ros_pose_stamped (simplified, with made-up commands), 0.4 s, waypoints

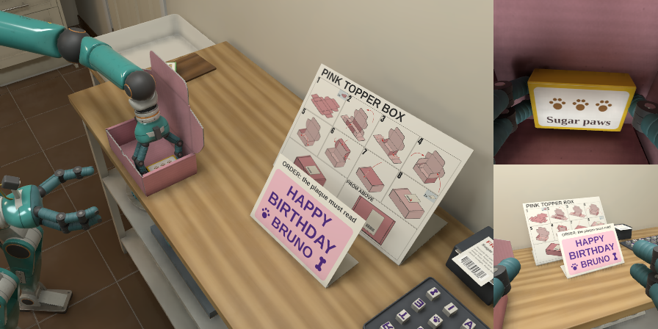R 573 -243 245, 91 41 0, 41 -91 -2, 100, tips 0 -59 146, 12 58 147, -12 58 147. L 611 65 24, 14 -16 -98, 75 66 0, 80, tips 0 53 145, 12 -44 147, -12 -44 147. Base. Camera 941 -819 912, -8 72 -69, 99 11 0
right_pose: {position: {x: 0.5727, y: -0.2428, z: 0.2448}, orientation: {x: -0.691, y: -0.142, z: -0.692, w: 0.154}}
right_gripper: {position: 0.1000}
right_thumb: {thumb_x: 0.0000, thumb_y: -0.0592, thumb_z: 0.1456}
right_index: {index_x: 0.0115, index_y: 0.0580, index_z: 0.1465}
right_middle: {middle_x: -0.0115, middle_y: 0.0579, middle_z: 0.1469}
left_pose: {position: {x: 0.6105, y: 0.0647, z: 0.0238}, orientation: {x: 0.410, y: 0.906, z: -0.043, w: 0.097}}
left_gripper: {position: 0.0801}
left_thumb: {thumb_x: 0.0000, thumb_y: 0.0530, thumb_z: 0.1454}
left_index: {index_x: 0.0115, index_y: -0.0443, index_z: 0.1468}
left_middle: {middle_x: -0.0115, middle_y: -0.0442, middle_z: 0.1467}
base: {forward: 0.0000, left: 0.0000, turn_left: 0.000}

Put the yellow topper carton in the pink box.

right_pose: {position: {x: 0.5726, y: -0.2428, z: 0.2449}, orientation: {x: -0.691, y: -0.142, z: -0.692, w: 0.153}}
right_gripper: {position: 0.1007}
right_thumb: {thumb_x: 0.0000, thumb_y: -0.0598, thumb_z: 0.1455}
right_index: {index_x: 0.0115, index_y: 0.0574, index_z: 0.1463}
right_middle: {middle_x: -0.0115, middle_y: 0.0582, middle_z: 0.1469}
left_pose: {position: {x: 0.6104, y: 0.0646, z: 0.0264}, orientation: {x: 0.410, y: 0.906, z: -0.043, w: 0.097}}
left_gripper: {position: 0.0950}
left_thumb: {thumb_x: 0.0000, thumb_y: 0.0618, thumb_z: 0.1453}
left_index: {index_x: 0.0115, index_y: -0.0553, index_z: 0.1470}
left_middle: {middle_x: -0.0115, middle_y: -0.0553, middle_z: 0.1469}
base: {forward: 0.0000, left: 0.0004, turn_left: -0.001}
